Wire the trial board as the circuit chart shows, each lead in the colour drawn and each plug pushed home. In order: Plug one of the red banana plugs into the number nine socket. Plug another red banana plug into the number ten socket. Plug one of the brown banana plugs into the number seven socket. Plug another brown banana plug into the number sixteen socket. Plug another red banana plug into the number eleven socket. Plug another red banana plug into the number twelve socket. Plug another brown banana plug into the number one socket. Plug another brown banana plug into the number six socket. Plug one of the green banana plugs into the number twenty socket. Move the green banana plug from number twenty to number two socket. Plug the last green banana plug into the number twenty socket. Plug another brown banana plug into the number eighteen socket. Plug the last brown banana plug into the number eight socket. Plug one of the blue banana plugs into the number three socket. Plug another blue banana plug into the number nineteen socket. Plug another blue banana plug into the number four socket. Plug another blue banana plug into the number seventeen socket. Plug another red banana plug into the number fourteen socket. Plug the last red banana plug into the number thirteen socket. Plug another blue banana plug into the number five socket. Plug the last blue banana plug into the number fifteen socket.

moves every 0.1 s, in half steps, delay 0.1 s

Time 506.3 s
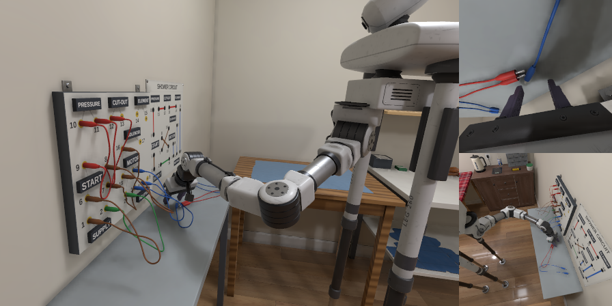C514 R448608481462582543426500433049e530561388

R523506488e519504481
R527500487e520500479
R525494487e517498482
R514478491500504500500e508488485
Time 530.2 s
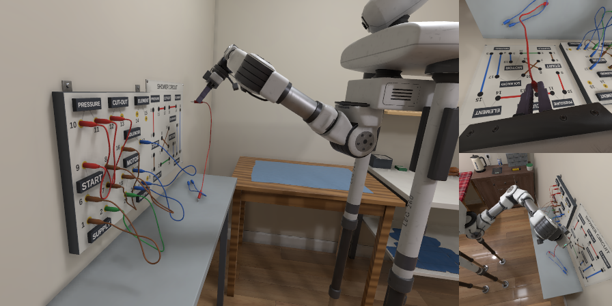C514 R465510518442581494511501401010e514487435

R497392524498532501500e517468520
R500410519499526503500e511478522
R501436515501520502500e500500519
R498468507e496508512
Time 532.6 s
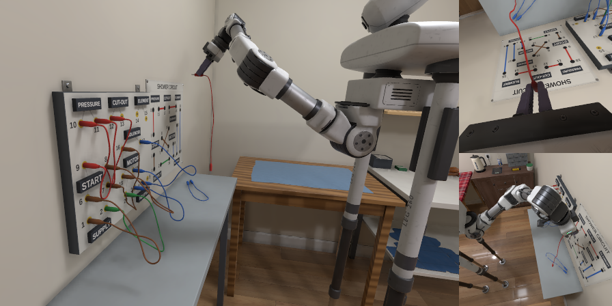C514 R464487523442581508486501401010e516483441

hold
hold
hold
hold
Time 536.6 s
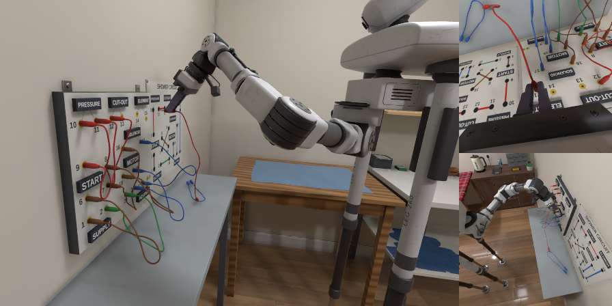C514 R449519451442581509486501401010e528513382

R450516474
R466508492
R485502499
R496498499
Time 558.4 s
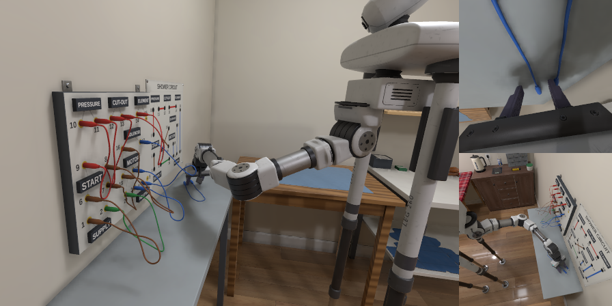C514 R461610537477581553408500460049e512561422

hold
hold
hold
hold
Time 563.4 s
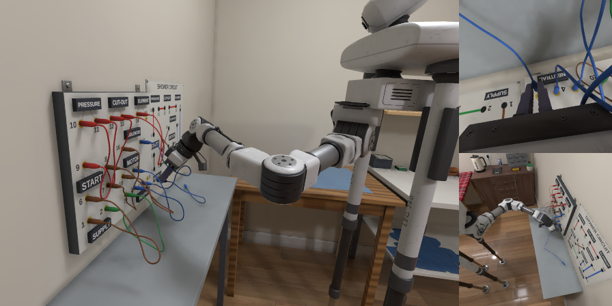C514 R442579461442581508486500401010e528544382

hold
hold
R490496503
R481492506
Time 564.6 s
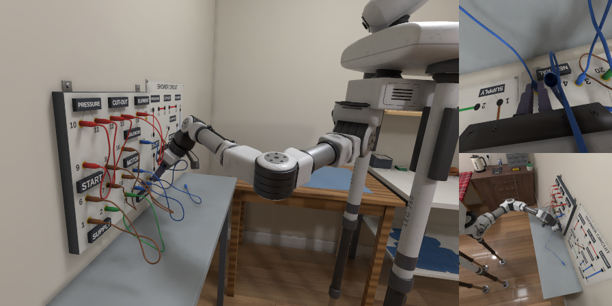C514 R436579462443582508486500401010e525544386

hold
hold
R488500502
R482500502499500503500
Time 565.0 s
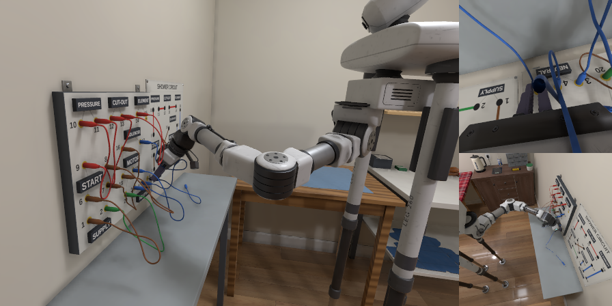C514 R435579462443582508486500401010e525543386

R478502503500500506500
R473502502501500510500
R472502503502500508500
R474500504501500504500
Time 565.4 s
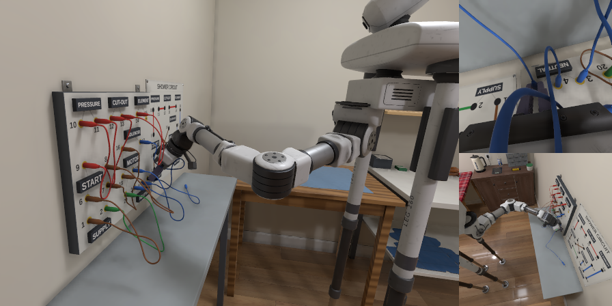C514 R434579462441581508486500401010e524544387

R473500502e494494506
R475502502501500510500
hold
R478502503
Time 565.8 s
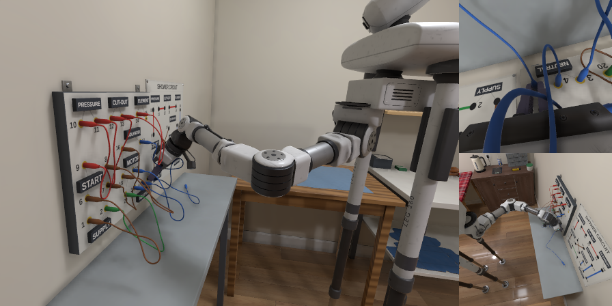C514 R433579462441581508486499401010e523543388

R478502503502500508500
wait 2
R484502501501500504500
R490502501501500502500
R496502501500500500500
R504500499
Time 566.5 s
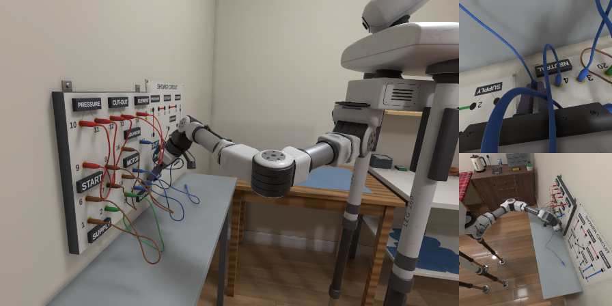C514 R433579462442581508486500401010e523543388

hold
R504500499501500497500
hold
hold
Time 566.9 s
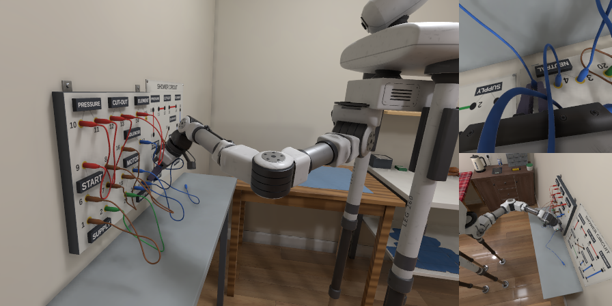C514 R433579462442581508486500401010e524543387

R504500501499500498516
hold
hold
hold
hold
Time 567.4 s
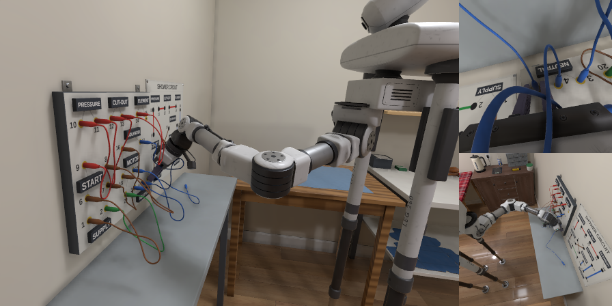C514 R433579462442581508486500401026e524543387

hold
R504498499
R516478499
R532460502
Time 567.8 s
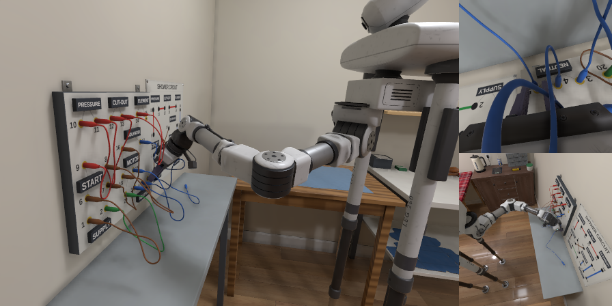C514 R434578462442581508486500401026e524543387

R542460518e502476493
R544470538e492480507
R543482553e485488518
R538492559e479492526
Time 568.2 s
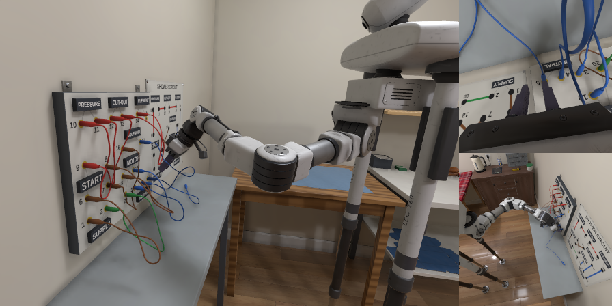C514 R443570468442581508486500401026e524539386

R532494553e479490526
R524496541
R514496523
R505500509
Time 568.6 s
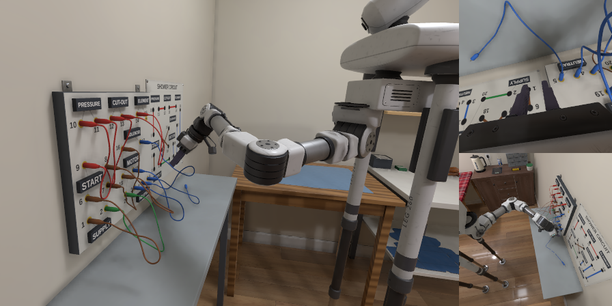C514 R449569478442581508486500401026e520537391

R501500502
hold
hold
hold
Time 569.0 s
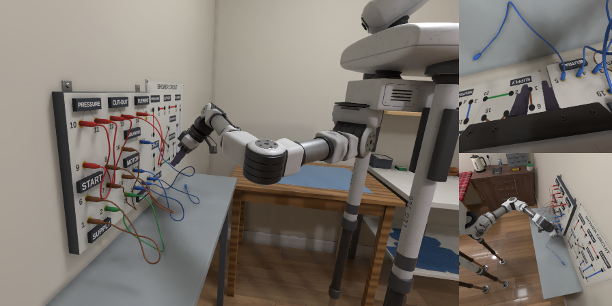C514 R450569479442581508486500401026e519537392

R500510527500516500500
R502522558500536500500
R503530581500552500500e490516520
R506534595500560500500e486516528
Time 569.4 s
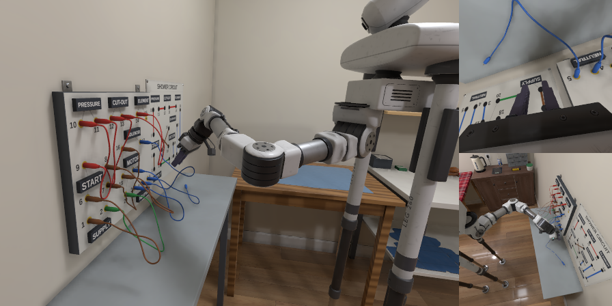C514 R450572487445581518468500405026e518539394

R508536601500564500500e482518535
R510536600500566500500e480520542
R510534600500566500500e478518549
R511538597500564500500e477520558
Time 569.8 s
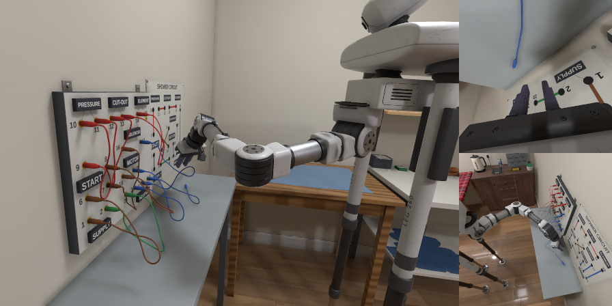C514 R451580508460582542428500431026e514543401

R508556584500556500500e483530556
R507572565500544500500e490540552
R504570539501526502500e498536532
R501554515503510501500
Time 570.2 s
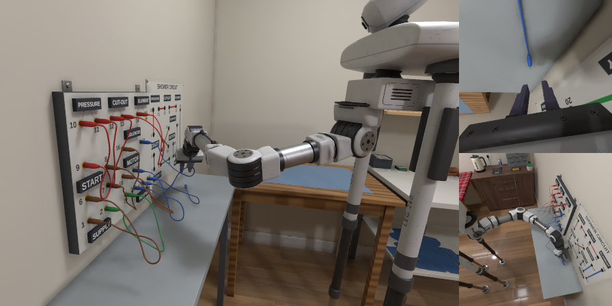C514 R453593525479582553407500463026e510549414

R498530501
R499512498500500500500
hold
hold
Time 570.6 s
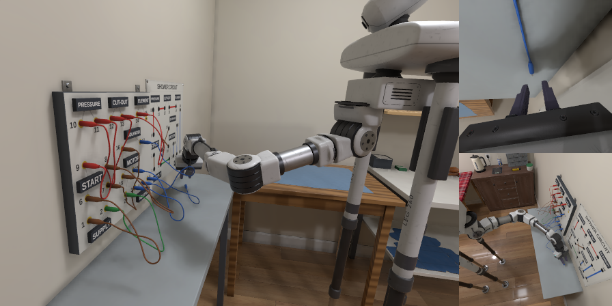C514 R453599526479581554406500465026e511553415

hold
R505526496
R508552493500502500500
R505556496
R502544499e505518503
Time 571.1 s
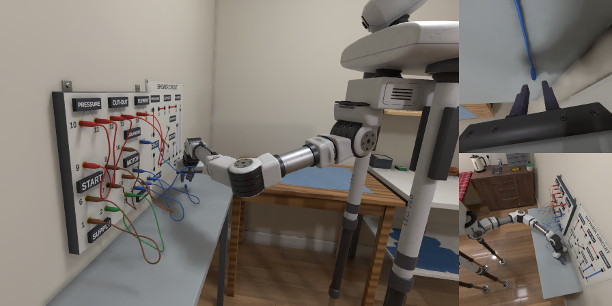C514 R454604525480581555406500465026e512556415

R502524499e501506502
hold
hold
R500502500499500498474
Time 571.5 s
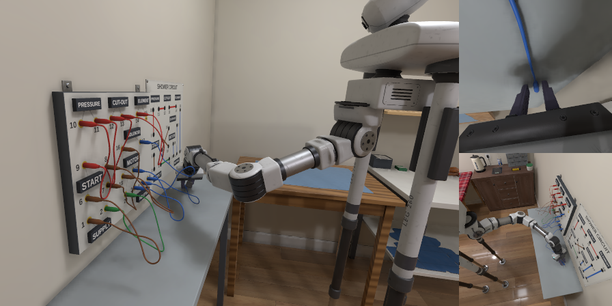C514 R455610525480581555406500466026e513559415

hold
hold
hold
hold
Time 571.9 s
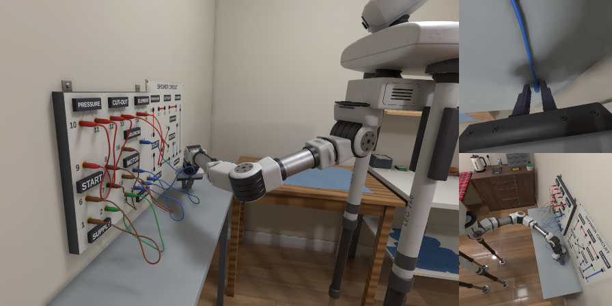C514 R455610525481582555406501466013e513559415

hold
hold
hold
R514472498
R528440495
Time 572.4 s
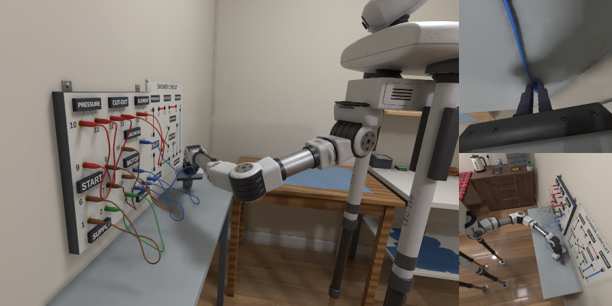C514 R455610525481582554406501466010e513559415

R535412486499496503500e498458467
R536398476498490501500e500448460
R526396458499482498500e506448454
R514402441499474498500e512450448
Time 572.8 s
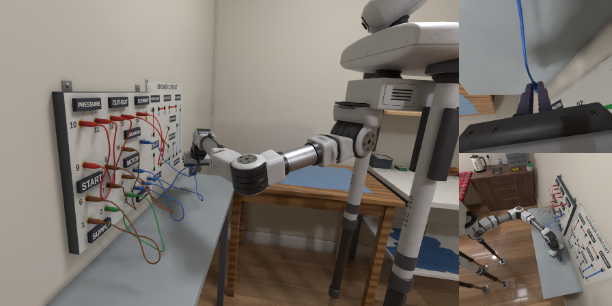C514 R462590521477582553408500460010e513551408

R501408426500466500500e517450444
R492414416500460500500
R487416414499458498500
R487416414499458498500
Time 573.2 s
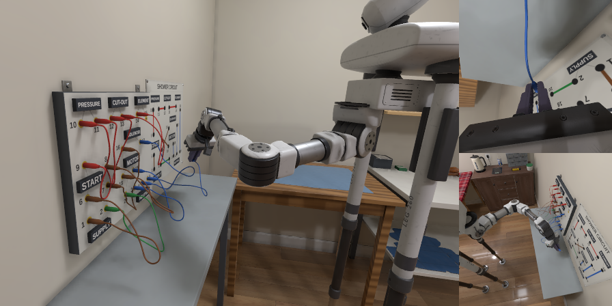C514 R462570504464582545422500437010e517541397

R488416413500458500500e523448461
R488416411500458500500e524444463
R488416411498458501500e526444464
R488418413498458501500e523446474
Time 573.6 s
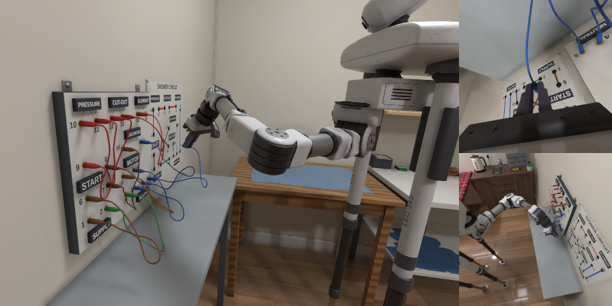C514 R459551485452582531446500416010e522530388

R490418413499456498500e524442477
R487418414499458498500e523442482
R463426426500464500500e511452496
R441438443500470500500e496458514
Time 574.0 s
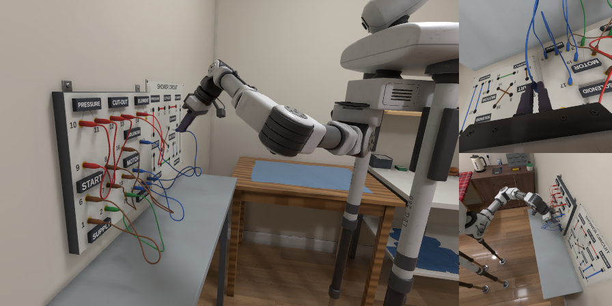C514 R456533466445582514475500403010e527518382

R436464472498482501500e487470523
R446488497499492503500
R466498505
R486500502
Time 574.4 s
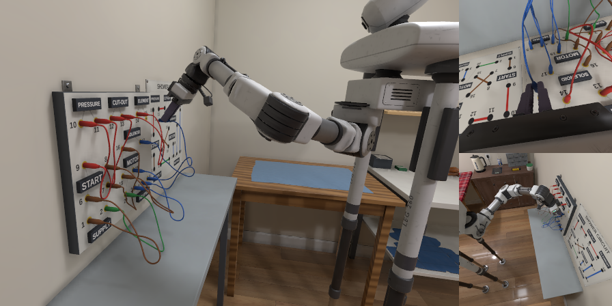C514 R444527461443582507487500401010e525511386

R496500501
R498500501
hold
hold
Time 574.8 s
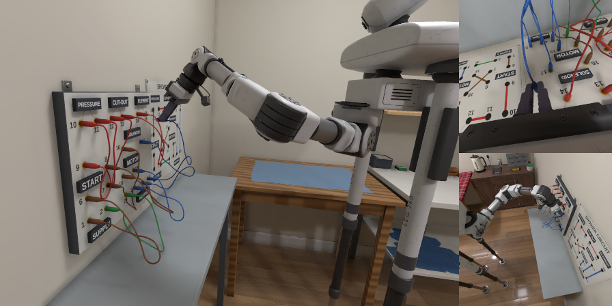C514 R443527461443582507487500401010e524511387

hold
hold
R491496499
R481494500501500502500
R477496501
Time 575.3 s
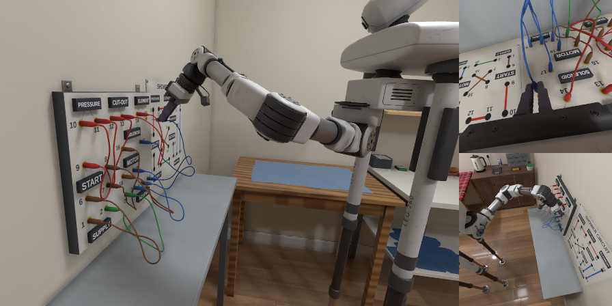C514 R442527461443582507486500401010e524511388

R478500503
R482504504
R486506502
R490504501
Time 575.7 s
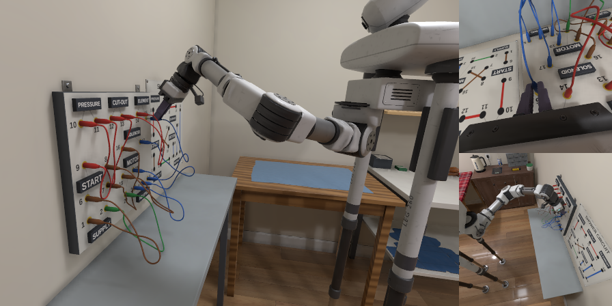C514 R437527461443581508486500401010e522512390

R492500501
hold
hold
hold
